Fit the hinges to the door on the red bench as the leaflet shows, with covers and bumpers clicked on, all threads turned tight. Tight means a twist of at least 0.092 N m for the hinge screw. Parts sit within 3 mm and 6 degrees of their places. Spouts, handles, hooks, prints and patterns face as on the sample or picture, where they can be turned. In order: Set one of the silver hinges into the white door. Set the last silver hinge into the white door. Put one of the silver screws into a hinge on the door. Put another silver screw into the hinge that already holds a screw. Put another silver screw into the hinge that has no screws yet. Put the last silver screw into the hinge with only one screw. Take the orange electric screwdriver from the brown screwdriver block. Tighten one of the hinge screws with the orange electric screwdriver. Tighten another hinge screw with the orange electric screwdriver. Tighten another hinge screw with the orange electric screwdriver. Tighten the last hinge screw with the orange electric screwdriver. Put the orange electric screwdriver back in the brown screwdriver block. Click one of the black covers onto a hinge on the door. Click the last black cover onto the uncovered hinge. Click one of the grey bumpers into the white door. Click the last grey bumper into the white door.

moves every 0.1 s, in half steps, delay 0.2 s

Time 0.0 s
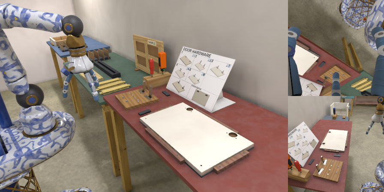C526 R437587450501600499436501577142t500418647i571541647m429541647e356516461

hold
R500494500
R500482500e500482500
R500464500e500464500
R500452500e500456500
R500450500e500458500
R500456500e500460500
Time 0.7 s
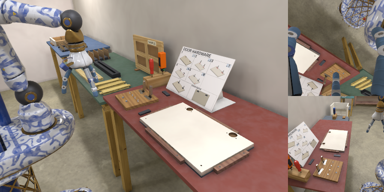C526 R437580450501600499436501577142t500418647i571541647m429541647e356510460

R500460500e500460500
R500462500e500458500
R500470500e502458501
R500486500e502472501
R500496500
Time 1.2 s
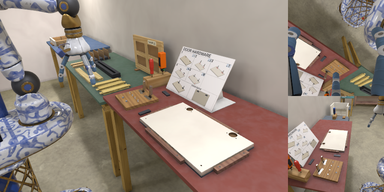C526 R437569450501600499436501577142t500418647i571541647m429541647e356499461

hold
hold
hold
hold
B504498498
B510494496
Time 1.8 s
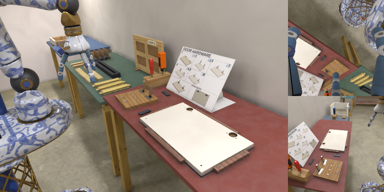C526 R437569450501600499436501577142t500418647i571541647m429541647e356497461

B518489492
B525484489
B532480486
B537476484
B541474482
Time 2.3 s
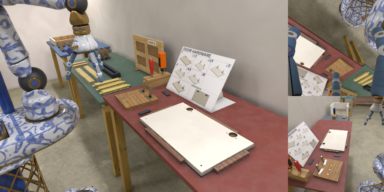C526 R449569449501600499439501579142t500418647i571541647m429541647e369497462

B545472480
B546471480
B546470480
B545471480
B543473481
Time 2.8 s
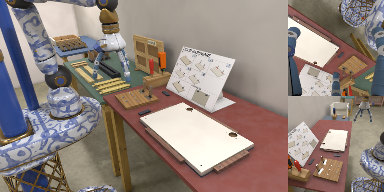C526 R476569445500600499445501583142t500418647i571541647m429541647e397497464

B539475483
B535478485
B529482487
B522486490
B514491494
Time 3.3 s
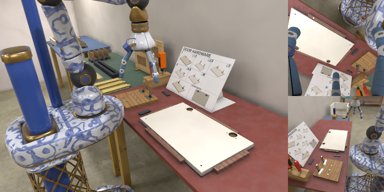C526 R498569441500600499450501587142t500418647i571541647m429541647e418497464

hold
hold
hold
hold
hold
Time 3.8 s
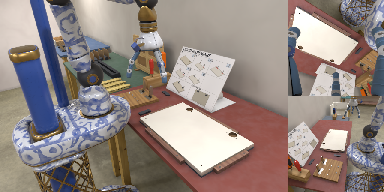C526 R502569439500600499451501587142t500418647i571541647m429541647e425497464

hold
hold
R501506514500504500500t500504500i496498500m504498500
R500514531500510500500t500510500i492495500m508495500
R498520551500512500500t500512500i490494500m510494500
R499526565500510500500t500510500i491495500m509495500
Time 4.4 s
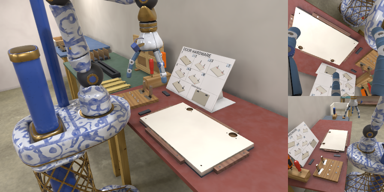C526 R503570441500600499453501588141t500421647i568539647m432539647e425497464

R499532581502510501500t500507500i491495500m509495500
R498538591502510501500t500505500i491495500m509495500
R497540595500512500500t500505500i491495500m509495500
R497540595501512498500t500506500i491495500m509495500
R497540595503510500500t500507500i491495500m509495500
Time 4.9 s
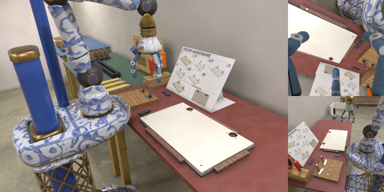C526 R503579462500600498463501593108t500436647i553531647m447531647e424498465

R497538595502510501500t500508500i490494500m510494500
R499538597502512501500t500508500i490494500m510494500
R499540597503510500500t500508500i490494500m510494500
R500540595503510500500t500508500i490494500m510494500
R500540595503512500500t500509500i489494500m511494500
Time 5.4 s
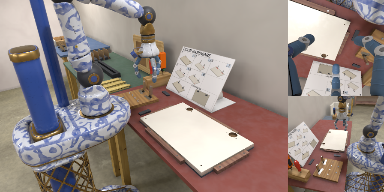C526 R502590488500600498473501596079t500447647i539522647m461522647e431496469

R499540597501512498500t500512499i490494499m510495499
R499538597501510498500t500512499i495497499m505497499
R500538595503510500500t500512500i497498500m503498500
R500540595503510500500t500502500i495497499m505497499
R502540596503510500500t500512496i481489492m519489492
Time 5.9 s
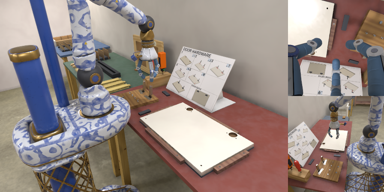C526 R502601515500600498483502598048t500464646i526515646m474515646e444496480

R502540596503512500500t500504500i500501500m500500501
R500542595503512500500t500509498i493496497m507496497
R500542592501510498500t500499502i509505503m491505503
R501540585501510498500i507504502m493504502
R501538569503510500500
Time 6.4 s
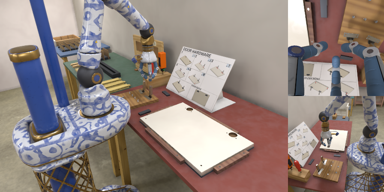C526 R502611538500600499492501600029t500473645i518511644m482510645e456500493

R502534549503510500500
R501528530501510498500t500499500
R501516511501506498500
R502504504
hold
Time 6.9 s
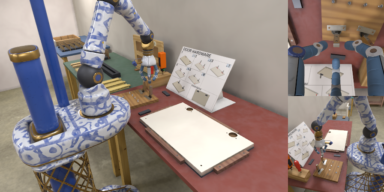C526 R502621555500600499502501600040t500472647i524514646m476514647e463506506

hold
R503514500t500503500i499499500m502499500
R506532500t500505500i497498500m504497500
R507550501m504497500
R503558500t500505500i497498500m504497500
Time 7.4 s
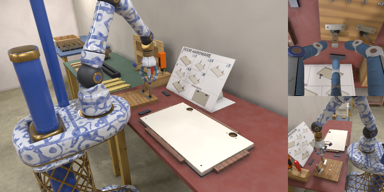C526 R502623555500600500502500600040t500472646i524514646m476514647e464507507

R501548498t500505500i497498500m505498500
R501534498t500505500i497498501m505498500
R500518500t500505500i497498501m505498500
Rt500505500i496498500m505497500
Rt500505500i495497500m505497500
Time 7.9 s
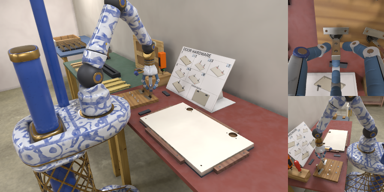C526 R503635555500600500502500600026t500480646i520511646m482510647e470512513

Rt500499500i495497500m505497500
Rt500499500i499500500m505497500
Rt500503499i496498498m503498498
Rt500510496i490494495m508496495
R498496499t500512495i487492493m510494493
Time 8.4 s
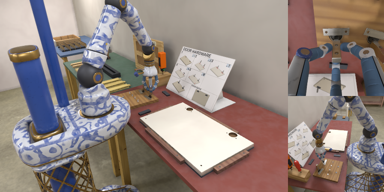C526 R503636555500600500502500600016t500483647i516509648m489506647e470512513

R498482499
R503466497
R517460480i489491493m509495495
R535464459i488491493
R553472438t500511495i486490492m511494494
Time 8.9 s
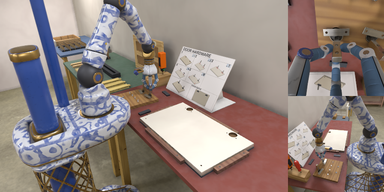C526 R503632555500600500502500600013t500486646i515509647m490506646e468510511

R562482424t500513494i485489491m512493493
R568490418t500513493i484488490m513492492
R569494417500498500500
R570496415
R570496415
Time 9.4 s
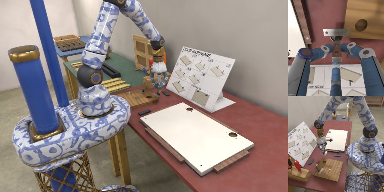C526 R517626538500600500502500600012t500486646i515509647m490506646e471507501

R568496418
R569496417
R570496418i485487490
R570496418
R569496417e534518476
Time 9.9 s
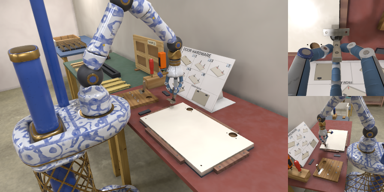C526 R536625515500600500501500600012t500486646i515509647m491506646e479509492

R569496417e536522476
R570496418e538524472
R570496415
R569496417
R569496417
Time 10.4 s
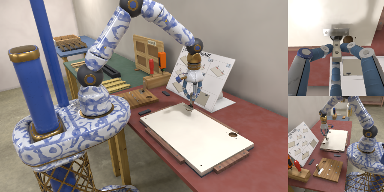C526 R555624492500600500501500600012t500486646i515509646m491505645e489514484

R569498417
R570498418i485486490m512493493
R570496418
R568496418
R562498424
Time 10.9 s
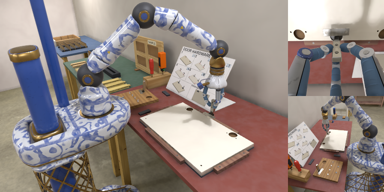C526 R574623469499600500502500600012t500486646i515508646m491505645e501525474

R556502435
R543504450
R529504467500498497500
R514502483
Rt501514493m510493494
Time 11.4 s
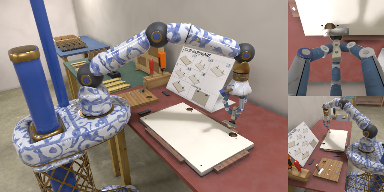C526 R590624449499600500502500600012t500485646i516508647m491505645e513544463

hold
hold
R500498500
R500500500
R498508499497504503500
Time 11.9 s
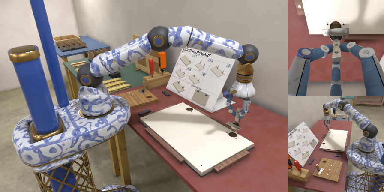C526 R591624448500600500501500600012t500485646i515508646m491505645e513545463

R498518496498506506500
R498526496498508506500
R497530495495508506500
R497526497496504505500
R500522500497502503500
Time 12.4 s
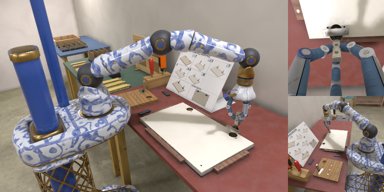C526 R591628447497600498506502600012t500485646i515508646m491505645e515548463

R500514500499502502500t501514493m509493495
R499512502
R500510500
R498510499
R498510499
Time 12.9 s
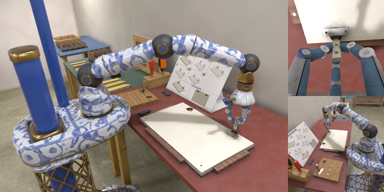C526 R591633447494600496507504600012t500485646i515508646m491505646e516552464

R500510500
hold
hold
hold
Rt501507497i492493496m504497498
